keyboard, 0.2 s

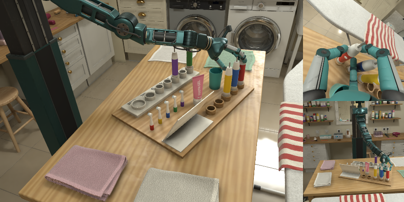R 335 498 941, 80 48 -35, -40 0 -92, 31, tips 0 -23 153, 20 11 152, -22 13 152. Base. Camera 635, -5 58 82, 100 8 0

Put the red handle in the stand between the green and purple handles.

> d2 r13 w1 j4 x16
